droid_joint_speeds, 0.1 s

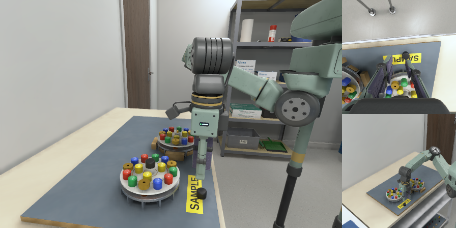R joints 30 110 -76 125 -66 90 102, 519 221 79, 0 -1 -100, 8 100 -1, 32. Torso joints 619. Base. Camera 542 596 315, 13 -95 -28, -99 -14 2

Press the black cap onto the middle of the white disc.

[-0.14, 0.00, -0.13, 0.01, -0.08, -0.10, 0.11, 0.73, 0.000, 0.000, 0.000, 0.00]
